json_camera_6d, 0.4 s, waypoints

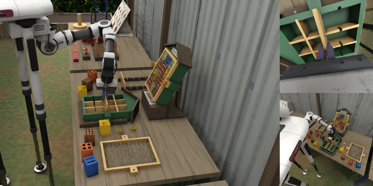R -200 33 1635, -15 84 52, -96 -1 -27, 7. Base. Camera 1730, 6 -86 -51
{"arm": {"position": [-0.200, 0.033, 1.635], "rotation": [0.217, 0.542, -0.812, -0.964, -0.011, -0.265], "gripper": 0.007}, "base": [0.000, 0.000, 0.000]}

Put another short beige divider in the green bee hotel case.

{"arm": {"position": [-0.200, 0.037, 1.639], "rotation": [0.220, 0.516, -0.828, -0.963, -0.020, -0.268], "gripper": 0.001}, "base": [0.000, 0.000, 0.000]}
